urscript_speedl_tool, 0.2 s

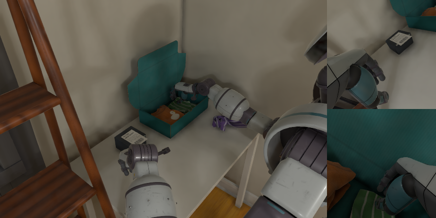R 64 952 1424, -31 91 26, -70 -41 59, 18, tips 21 39 153, 30 77 155, 6 77 154. L -135 855 745, -2 100 4, 61 5 -79, 29, tips 21 -33 153, 30 -83 154, 6 -83 154. Base. Camera 999, -1 58 81, 100 1 0

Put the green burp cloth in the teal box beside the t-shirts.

speedl(in_tool([0.000, 0.027, -0.060, 0.15, -0.01, -0.01]), a=5) # right
rq_move(208) # right
set_thumb([0.000, -0.009, 0.000]) # right
set_index([0.000, 0.007, 0.000]) # right
set_middle([0.000, 0.010, 0.000]) # right
speedl(in_tool([0.000, 0.000, 0.000, 0.00, 0.00, 0.00]), a=5) # left
rq_move(192) # left
set_thumb([0.000, 0.000, 0.000]) # left
set_index([0.000, 0.000, 0.000]) # left
set_middle([0.000, 0.000, 0.000]) # left
set_base([0.000, 0.000, 0.00])
